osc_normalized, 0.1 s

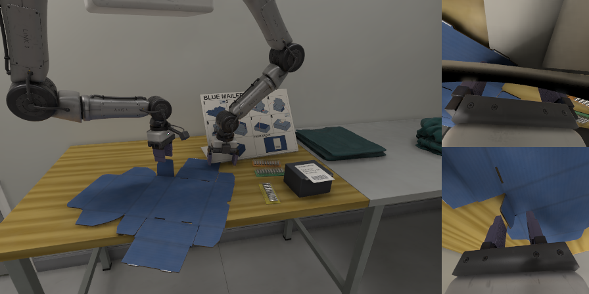R -45 5 103, 0 0 -100, 64 -77 0, 40. L -36 243 21, -9 -9 -99, 35 93 -11, 94. Base. Camera 739 -236 480, -78 48 -40, 52 85 -1

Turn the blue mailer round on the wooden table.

[-0.015, 0.010, 0.002, -0.002, -0.002, 0.028, 0.15, 0.000, 0.000, 0.000, 0.000, 0.000, 0.000, -1.00, 0.000, 0.000, 0.000]
